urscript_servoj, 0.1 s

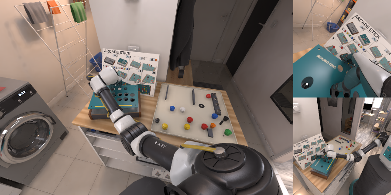R joints 46 -3 69 -24 -78 33, 667 -264 111, 9 -1 -100, 84 -54 8, 74, tips 15 4 125, 21 92 125, 4 92 125, -13 92 121, -27 88 109. Torso joints 364. Base. Head -38 42. Camera 72 -55 611, 57 -46 -69, -61 -79 2
servoj([0.8096, -0.0539, 1.2072, -0.4108, -1.3538, 0.5691])
rq_move(59)
set_thumb([0.015, 0.004, 0.125])
set_index([0.021, 0.092, 0.125])
set_middle([0.004, 0.092, 0.125])
set_ring([-0.013, 0.092, 0.121])
set_little([-0.027, 0.088, 0.109])
set_torso([0.364])
set_base([0.000, 0.000, 0.0000])
set_head([-0.6618, 0.7331])

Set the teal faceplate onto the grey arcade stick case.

servoj([0.7791, -0.0628, 1.1817, -0.4499, -1.2997, 0.5797])
rq_move(99)
set_thumb([0.016, 0.022, 0.124])
set_index([0.021, 0.082, 0.126])
set_middle([0.004, 0.088, 0.125])
set_ring([-0.013, 0.089, 0.122])
set_little([-0.028, 0.090, 0.108])
set_base([0.000, 0.000, 0.0004])
set_head([-0.6608, 0.7329])
